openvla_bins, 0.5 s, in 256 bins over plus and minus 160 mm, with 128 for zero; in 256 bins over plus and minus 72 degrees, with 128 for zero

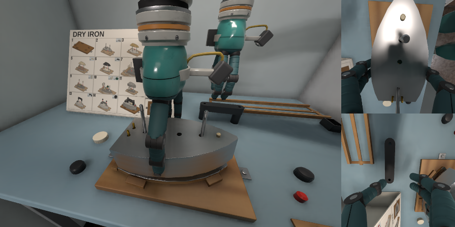R 127 -67 312, 0 85 52, -12 52 -85, 49, tips 0 -33 145, 12 32 147, -12 33 147. L -6 42 214, 1 85 52, -18 51 -84, 102, tips 0 62 146, 12 -57 147, -12 -58 147. Base. Head -8 32. Camera 225, 0 -85 -53

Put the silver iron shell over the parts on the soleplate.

128 128 128 128 128 128 99 128 128 128 128 128 128 128 128 128 128 130 129 128 128 128 176 128 128 128 128 128 128 128 128 128 128 128 128 128 128
